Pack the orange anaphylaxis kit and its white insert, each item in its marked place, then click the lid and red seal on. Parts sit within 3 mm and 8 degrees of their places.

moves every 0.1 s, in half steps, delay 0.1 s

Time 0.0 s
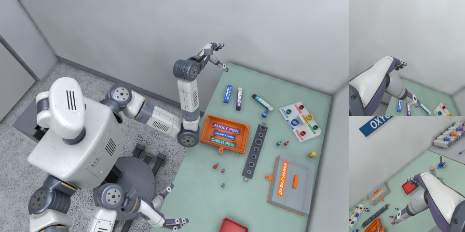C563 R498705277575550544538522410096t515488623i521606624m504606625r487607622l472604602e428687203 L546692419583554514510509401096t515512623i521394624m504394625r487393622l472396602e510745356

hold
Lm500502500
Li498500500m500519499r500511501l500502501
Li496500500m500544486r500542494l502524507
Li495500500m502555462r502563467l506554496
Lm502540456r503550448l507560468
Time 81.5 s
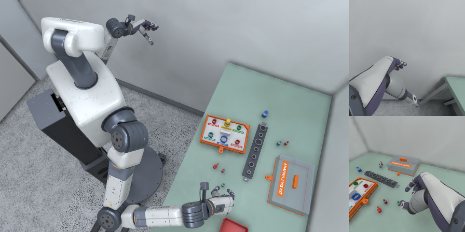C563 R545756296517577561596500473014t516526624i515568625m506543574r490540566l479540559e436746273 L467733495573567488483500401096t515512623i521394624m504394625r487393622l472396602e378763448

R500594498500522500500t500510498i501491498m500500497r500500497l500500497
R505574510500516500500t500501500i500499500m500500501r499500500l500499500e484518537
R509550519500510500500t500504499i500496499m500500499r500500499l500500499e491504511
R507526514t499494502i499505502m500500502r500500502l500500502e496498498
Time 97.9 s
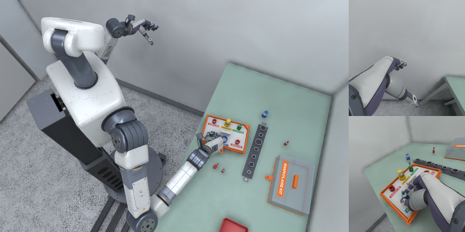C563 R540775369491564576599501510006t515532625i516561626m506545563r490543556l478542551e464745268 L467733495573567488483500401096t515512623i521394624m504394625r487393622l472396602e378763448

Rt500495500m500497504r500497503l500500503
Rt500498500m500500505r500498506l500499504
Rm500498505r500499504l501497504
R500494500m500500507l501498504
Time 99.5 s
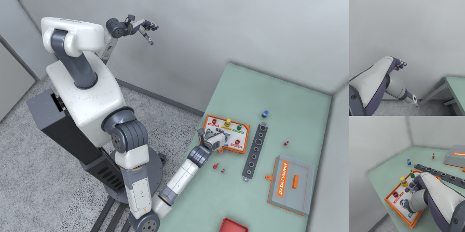C563 R543762369491564577599501510013t515527624i515567625m507543574r490540566l479539559e469743267 L466733495573567488483500401096t515512623i521394624m504394625r487393622l472396602e378763448

R589490517t500493500i500506500
R613504523
R625510524t500494500
R629516524
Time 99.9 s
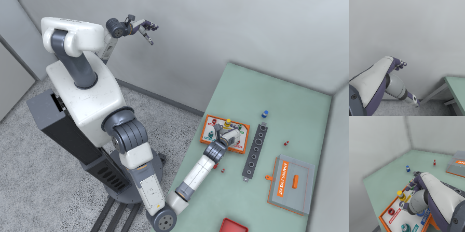C563 R560761373491564577599501511021t515521624i515572625m507543574r490540566l479539559e482743271 L467733495573567488483500401096t515512623i521394624m504394625r487393622l472396602e378763448

R627518524
R625524526
R625532526498502498500
R625540526
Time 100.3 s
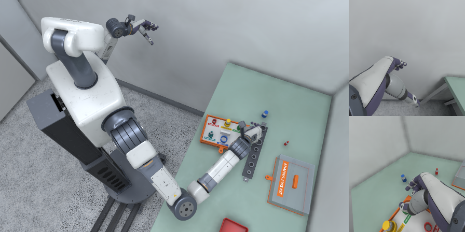C563 R586765378491564576599501511023t515520624i515573625m507543574r490540566l479539559e501742282 L467733495573567488483500401096t515512623i521394624m504394625r487393622l472396602e378763448

R621540525
R609538527
R590536530
R560536538498500498500
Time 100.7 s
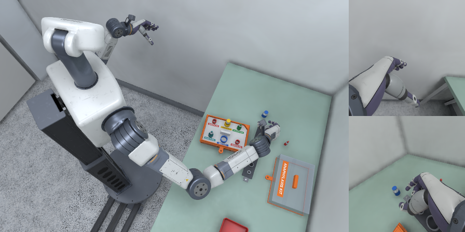C563 R612773383492564576599501510023t515520624i515573625m507543574r490540566l479539559e518740306 L467733495573567488483500401096t515512623i521394624m504394625r487393622l472396602e378763448

R530530540
R510520529
R501508512
hold
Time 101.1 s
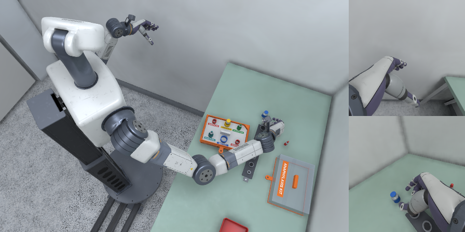C563 R616777389492565576599500510023t515520624i515573625m507543574r490540566l479539559e521740314 L467733495573567488483500401096t515512623i521394624m504394625r487393622l472396602e378763448

hold
hold
R499514522
R495526542502502500500
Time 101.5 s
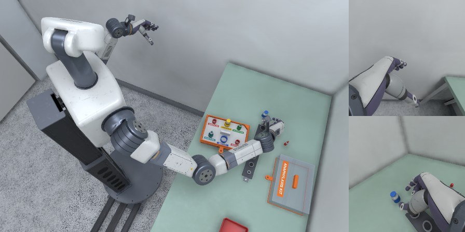C563 R616778390492565576599500510023t515520624i515573625m507543574r490540566l479539559e521740315 L467733495573567488483500401096t515512623i521394624m504394625r487393622l472396602e378763448

R493528550
R496522540
R498514528
R499512518t500506500i500496500
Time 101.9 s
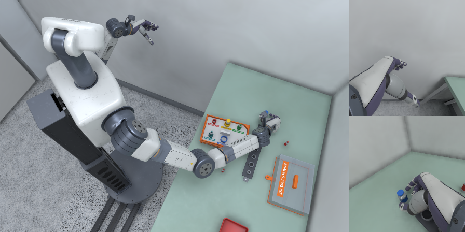C563 R615783398493564577600500510023t515520624i515573625m507543574r490540566l479539559e521741322 L467733495573567488483500401096t515512623i521394624m504394625r487393622l472396602e378763448

R499506510
hold
R500500502t500505500i500496500
Rt500504500
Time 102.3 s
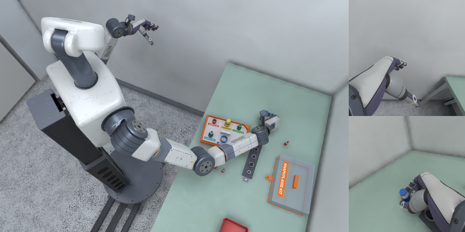C563 R615784400493564576600500509016t515526624i515570625m507543574r490540566l479539559e521741324 L467733495573567488483500401096t515512623i521394624m504394625r487393622l472396602e378763448

Rt500504500i500496500
Rt500504500i500496500
Rt500503499i500497499
Rt501509497i502491498m500500498r500500498l500500498
Rt501516495i502485496m500500497r500500497
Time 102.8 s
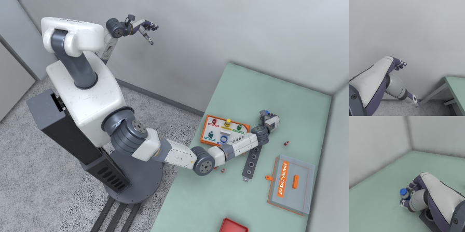C563 R615784400493564576600500509011t515529625i515567625m507543574r490540566l479539559e521741324 L467733495573567488483500401096t515512623i521394624m504394625r487393622l472396602e378763448

Rt501516495i502485495m500500497r500500497l501500497
Rt501516495i502484495m500500497r500500497
R500484500m500500497r500500497l501501497
R500456500m500500497r500500497
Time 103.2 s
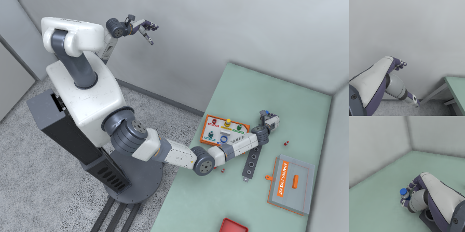C563 R615784400493564576600500509009t515530624i515566625m507544570r490540562l479539556e521741324 L467733495573567488483500401096t515512623i521394624m504394625r487393622l472396602e378763448

R500422500500502500500m500500497r500500497l500500498
R498396498500504500500m500500497r500501497l500500498
R488396493500506500500
R477418487500506500500m500500497r500501498l500501498
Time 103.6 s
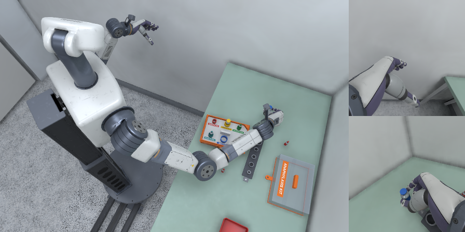C563 R615767399495564577600500507009t515530624i515566625m507544566r490541558l479540553e522740318 L467733495573567488483500401096t515512623i521394624m504394625r487393622l472396602e378763448

R454450471500506502500
R427468453500508500500
R401482440500508500500t502516495m500501499r499501499l500501499
R390486435502510500500e428516393
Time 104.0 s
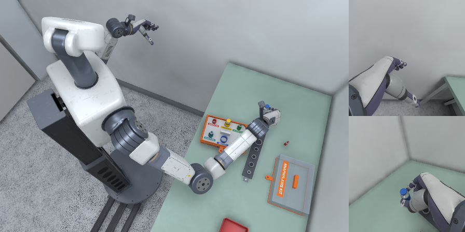C563 R604757392499565576600500502009t515530624i515566625m507544563r491541557l479541552e518741305 L467733496573567487483500401096t515512623i521394624m504394625r487393622l472396602e378763448

R390490433502510500500e422512401
R388496433500512500500e413512411
R390504435500512502500
R390508435500510502500
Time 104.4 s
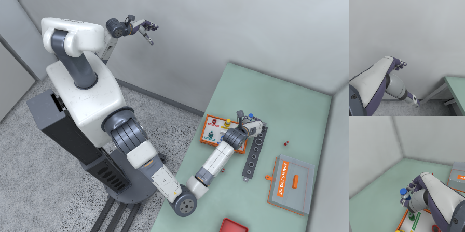C563 R581755379506565576600499493010t515530624i515566625m507545563r490542556l478541551e502744285 L467733495573567488483500401096t515512623i521394624m504394625r487393622l472396602e378763448

R394514435500508500500
R400518438500508500500
R419530449500506500500
R446544467500504502500
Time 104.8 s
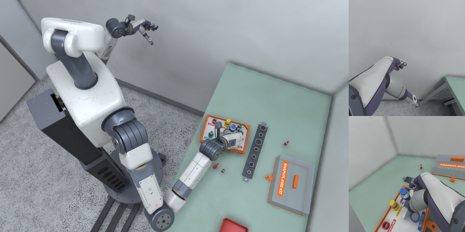C563 R560758366511565576599499486010t515530624i515566625m507545563r490542556l478541551e480746273 L466733495573567488483500401096t515512623i521394624m504394625r487393622l472396602e378763448

R473552484500502502500
R490554493500502500500
R498540498500502500500
R500520500
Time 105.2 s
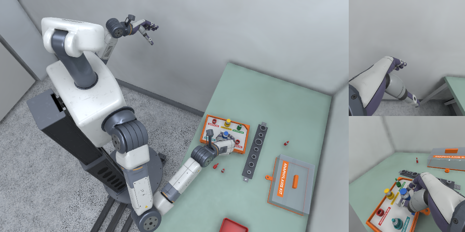C563 R555769363512565575599500484010t515530624i515566625m507545563r490542556l478541551e466748272 L467733495573567488483500401096t515512623i521394624m504394625r487393622l472396602e378763448

hold
hold
hold
R502504500
R504508500502500500500
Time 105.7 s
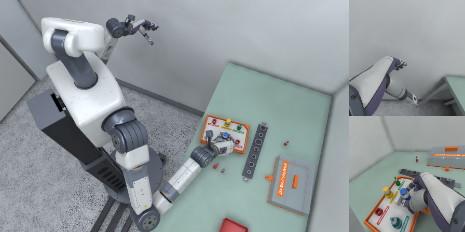C563 R555769363512565575599500484010t515530624i515566625m507545563r490542556l478541551e466749272 L467733495573567488483500401096t515512623i521394624m504394625r487393622l472396602e378763448

R502512500
R500514500
R500516500
R500518500
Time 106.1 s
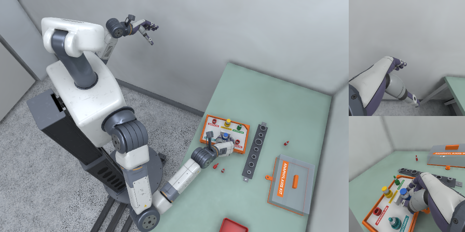C563 R556772363512564576599500484010t515530624i515566625m507545563r490542556l478541551e466749272 L467733495573567488483500401096t515512623i521394624m504394625r487393622l472396602e378763448

R500518500
R500516500
R500510500
R500504500
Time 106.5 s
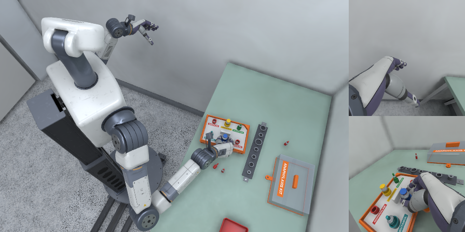C563 R556775363512564576599500484010t515530624i515566625m507545563r490542556l478541551e465750273 L467733495573567488483500401096t515512623i521394624m504394625r487393622l472396602e378763448

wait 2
Rt501508498i501492498
Rt500501500i500499500
Rt500498500i500502500
Rt500496500i500504500
Rt500496500
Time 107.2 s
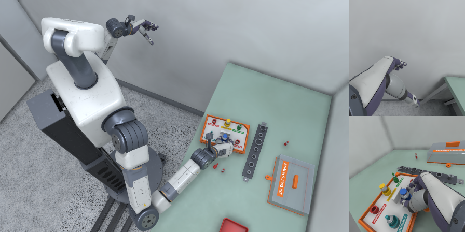C563 R556776363512564576599500484012t515529624i515567625m507545563r490542556l478541551e464750273 L467733495573567488483500401096t515512623i521394624m504394625r487393622l472396602e378763448

Rt500496500m500500501
Rt500496500m500499505r500499502l501498503
Rm500498507r500499506l500498505
R500494500m499499507r500499505l500499504
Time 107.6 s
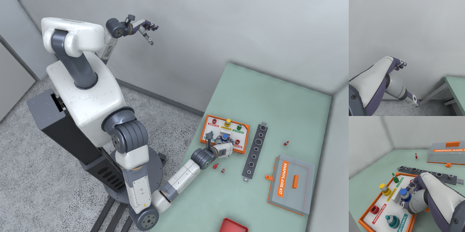C563 R556775363512564576599500484018t515524624i515570625m507544565r490542557l478541552e465750273 L467733495573567488483500401096t515512623i521394624m504394625r487393622l472396602e378763448

R500486500i500501500m499500506l500500502
R500474500m500501504r500500502l501500502e511488489
R500464500m500500502r500500502e515486487
R500462500m500501501r500500502e513490491
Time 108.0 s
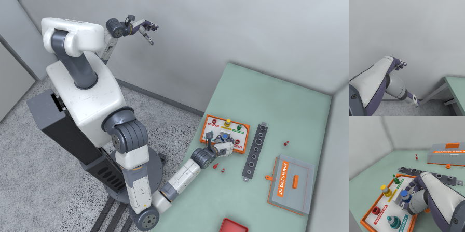C563 R556773363512564576599500484020t515523624i515572625m506543573r490541562l478540556e465749272 L467733495573567488483500401096t515512623i521394624m504394625r487393622l472396602e378763448

R500468500r500500502l500500502
R500478500r500500502
Rm500500501r500500502l500500502
R500498500
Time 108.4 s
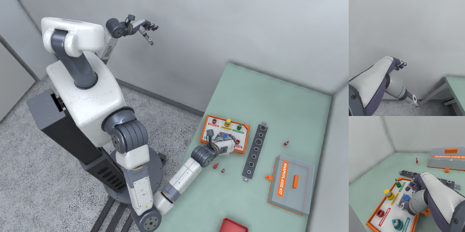C563 R556766363512564576599500484020t515523624i515572625m506544573r490541565l478539558e467747271 L467733495573567488483500401096t515512623i521394624m504394625r487393622l472396602e378763448

hold
hold
R532502498500510500500
R566502494500524500500t500504500i500496500
R595504492500544500500
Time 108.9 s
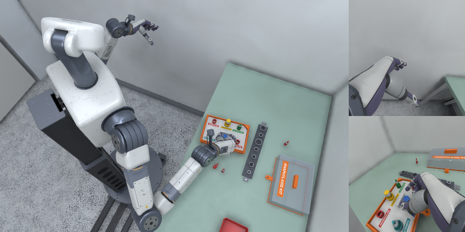C563 R558766363514564575598500482020t515523624i515572625m506543574r490541566l478539560e468748272 L466733495573567488483500401096t515512623i521394624m504394625r487393622l472396602e378763448

R607506492500560500500t500501500i500499500
R607508494500568500500t501506499i501494499m500500499r500500499l501500499e527572656
R600508496498570500500t500502500i500497500m499500500r500499500l501500500e536552663
R594514498498572500500t501508498i501491498m500500498r500500498l500500498e544532661
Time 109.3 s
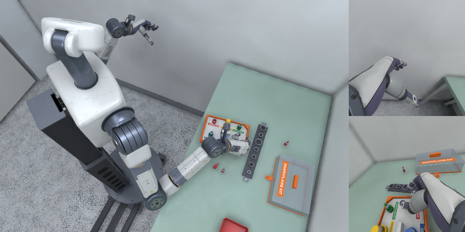C563 R579767360540564566585500448014t515526624i515568625m506543574r490541566l479539559e473762297 L467733495573567488483500401096t515512623i521394624m504394625r487393622l472396602e378763448

R594520500500574502500t500498501i500502501m500500501r500500501l500500501e566508634
R596524500500574502500i499503501r500500501l500500501e592482602
R602524498498572500500i499504501e611462587
R600526498498562498500e609450579
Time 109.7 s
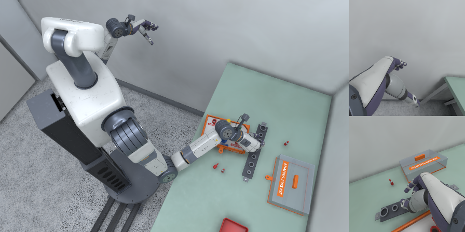C563 R600771359566565538549501413011t515528624i516566625m506543574r490540566l479539559e486765323 L466733495573567488483500401096t515512623i521394624m504394625r487393622l472396602e378763448

R592524498498550498500e599442578
R574524501498536500500e576446567
R554522503500522502500
R528514502
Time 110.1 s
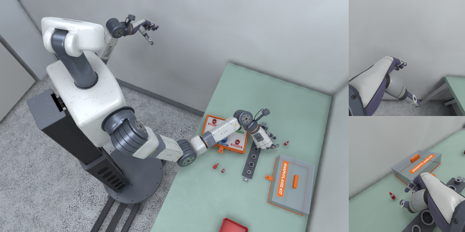C563 R620776358576564510513500401013t515527625i515567625m506543574r490540566l479539560e508752341 L467733495573567488483500401096t515512623i521394624m504394625r487393622l472396602e378763448

hold
R500502498500500500500
hold
R500500500
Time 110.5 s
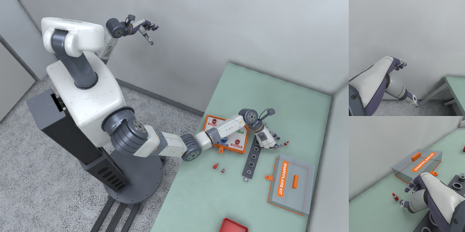C563 R623777358576565508511500401013t515527625i515567625m506543574r490540566l479539560e510751342 L466733495573567488483500401096t515512623i521394624m504394625r487393622l472396602e378763448

R512506501
R532520502498502500500
R546526505
R544526505
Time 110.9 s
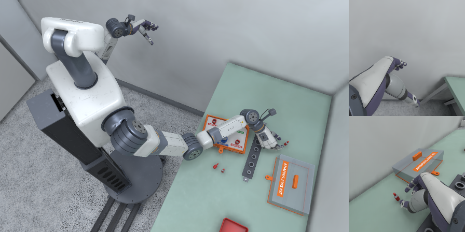C563 R627780358576564507510499400013t515527625i515567625m506543574r490540566l479539560e515746345 L466733495573567488483500401096t515512623i521394624m504394625r487393622l472396602e378763448

R534520504
R522514503
R514506501t500507500i500495500
R508504500
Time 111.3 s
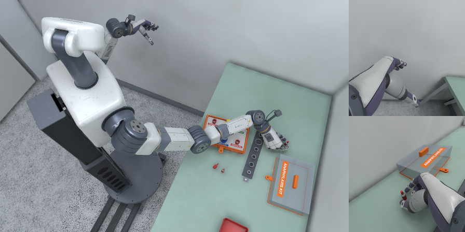C563 R633783359576564507510499400013t515527625i515567625m506543574r490540566l479539560e519740348 L467733495573567488483500401096t515512623i521394624m504394625r487393622l472396602e378763448

Rt500507500i500495500
Rt500506500i501495500
Rt500505500i501495500
Rt500506500i501494500
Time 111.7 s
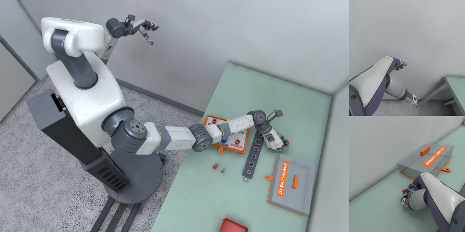C563 R634784359576564507510499400003t515535625i516561626m506543574r490540566l479539560e521738348 L467733495573567488483500401096t515512623i521394624m504394625r487393622l472396602e378763448

Rt500505498i500495498m500500499r500500499l500500499
Rt501511496i501490496m500500497r500500497l500500497
Rt501515494i502486494l501500497
Rm500500497r500500497
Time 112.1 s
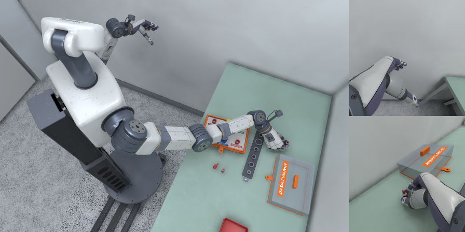C563 R634784359576564507510499400000t515536625i516559625m506543573r490540565l478539559e521739348 L467733495573567488483500401096t515512623i521394624m504394625r487393622l472396602e378763448

Rt501515494i502486495m500500497r500500497l501501498
R500494500t502515495m500500497l501500498
R498474500m500500497r500500497l500500498
R494452500500498500500m500500497l500500498
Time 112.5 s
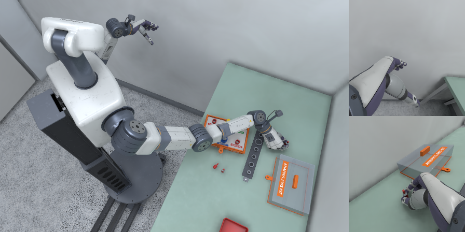C563 R634784359576564507510499401000t515537624i516559625m506544570r490540561l479540555e521739348 L467733495573567488483500401096t515512623i521394624m504394625r487393622l472396602e378763448

R478444499500492500500m500500497r500501497l500500498
R460448498500486500500
R434460496500478500500m500500497r500501498l500501498
R414466495500472498500
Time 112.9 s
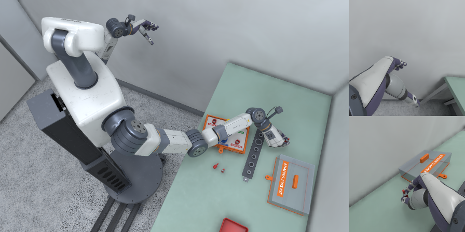C563 R630774359575565511515499401000t515537624i516559625m506544566r490541558l479540553e515746343 L467733495573567488483500401096t515512623i521394624m504394625r487393622l472396602e378763448

R398472496500462498500e409570412
R390470495500456498500m500501498r499501499l500501499e410556398
R386474495502450500500e411542388
R384482497502450500500e413526386
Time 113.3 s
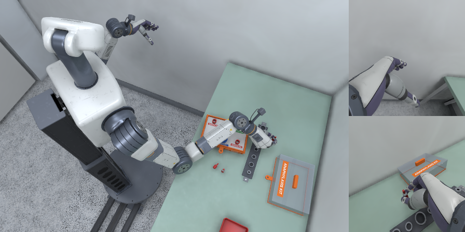C563 R607767359570564532543499410000t515537624i516559625m507545563r490542557l478541551e493762321 L467733495573567488483500401096t515512623i521394624m504394625r487393622l472396602e378763448

R384488497500452500500r500502499
R386492499500454500500
R402498500500464500500
R418506501502474500500e440490428
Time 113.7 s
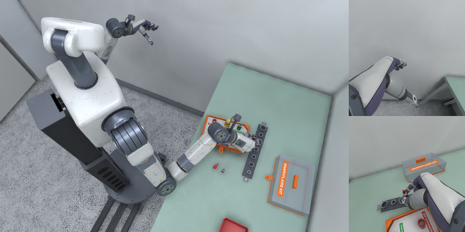C563 R586764359557564551567499426000t515537624i516559625m507545563r490543556l478542551e480763305 L467733495573567488483500401096t515512623i521394624m504394625r487393622l472396602e378763448

R444520501502482500500
R468532500500488500500
R486528499500494500500
hold
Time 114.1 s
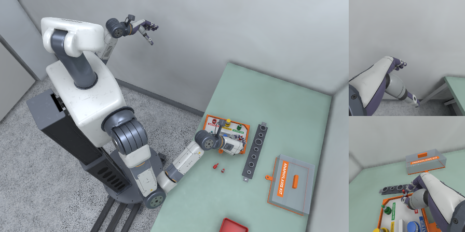C563 R573768359549564559577499436000t515537624i516559625m507545563r490543556l478542551e470762294 L466733495573567488483500401096t515512623i521394624m504394625r487393622l472396602e378763448

hold
hold
R500506502
R500510502500498502500
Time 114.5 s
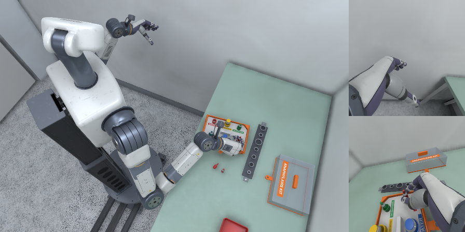C563 R572769359549564559577500437000t515537624i516559625m507545563r490543556l478542551e468762294 L467733495573567488483500401096t515512623i521394624m504394625r487393622l472396602e378763448

R500514502
R500514500
R500516500
R500518500
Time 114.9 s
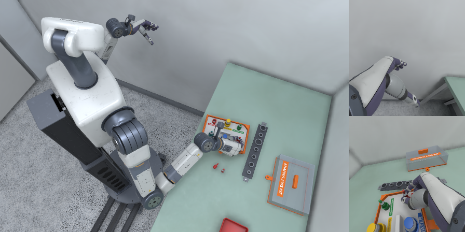C563 R572772360548565560578500437000t515537624i516559625m507545563r490543556l478542551e468762294 L467733495573567488483500401096t515512623i521394624m504394625r487393622l472396602e378763448

R498518500
R498518500
hold
R500504500
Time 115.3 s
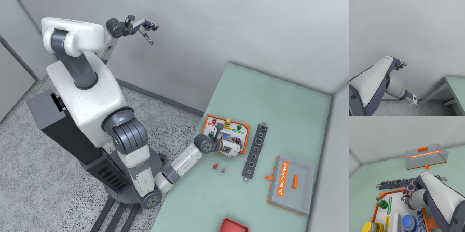C563 R572776360548565560578500437000t515537624i516559625m507545563r490543556l478542551e466762294 L467733495573567488483500401096t515512623i521394624m504394625r487393622l472396602e378763448

hold
hold
Rt501508498i501493498
Rt499500500i500499500
Rt500498500i500502500
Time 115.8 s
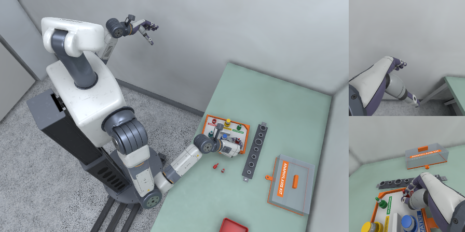C563 R572776360548565560578500437001t515536625i516559625m507545563r490543556l478542551e466762294 L467733495573567488483500401096t515512623i521394624m504394625r487393622l472396602e378763448

Rt500496500i499504500
Rt501493500i500506500m500500502r500499502l500499501
Rm500497504r500498505l501497503
Ri500501500m500500505r500499504l501498505
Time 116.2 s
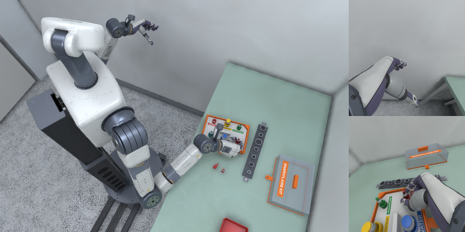C563 R572776360548565560578500437009t515531625i515565625m507545564r490543557l478541552e466762294 L467733495573567488483500401096t515512623i521394624m504394625r487393622l472396602e378763448

Rt500499500m500500504r500498506
R500496500m500500507r500499505l500500502
R500486500r500499504l500500502
R500474500m500500505e514496493
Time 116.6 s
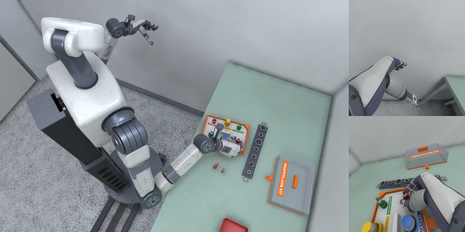C563 R572775360548565560578500437011t515528625i515565625m507543571r490540564l478539556e466762294 L467733495573567488483500401096t515512623i521394624m504394625r487393622l472396602e378763448

R500464500r500500502l501500502e518494493
R500462500e516496495
R500468500l500500502e514496499
R500478500
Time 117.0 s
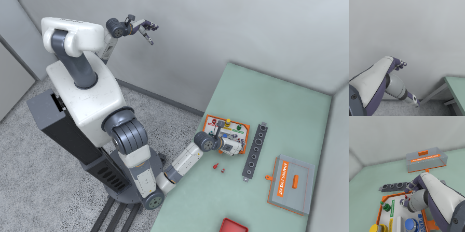C563 R572768359548565559578500437011t515528625i515565625m507543574r490540566l479539558e469762293 L467733495573567488483500401096t515512623i521394624m504394625r487393622l472396602e378763448

Rl500500501
hold
hold
R492480494498504500500
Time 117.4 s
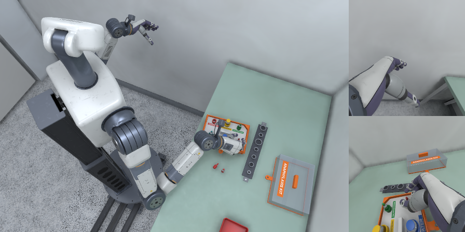C563 R572766360548565560578500437011t515528625i515565625m507543574r490540566l478539559e470761293 L467733495573567488483500401096t515512623i521394624m504394625r487393622l472396602e378763448

R479464483498512500500t500498500i500503500
R454474459500524500500e454506505
R432500438500536500500e415510507
R415516423500550500500e386510521
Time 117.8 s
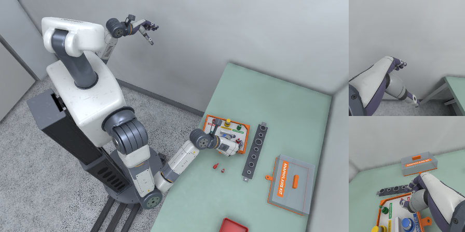C563 R566762354554565553570500429014t515527625i515567625m507544574r490540566l479539559e467762294 L467733495573567488483500401096t515512623i521394624m504394625r487393622l472396602e378763448

R407524418500560500500e393502515
R405536418500564500500e414488493
R411544418500562500500e444480471
R424544427498552498500e451480475
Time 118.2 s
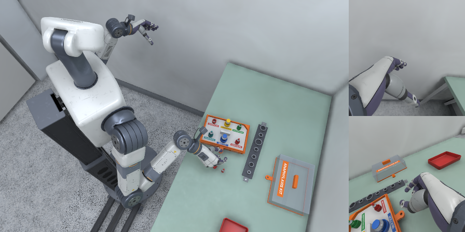C563 R546769334572565524531500405014t515526625i515567625m507544574r490540566l479539559e443761293 L466733495573567488483500401096t515512623i521394624m504394625r487393622l472396602e378763448

R442542438498540498500e461482482
R474540458500526500500e482492493
R501534478500514502500e504502502
R513520491500506502500
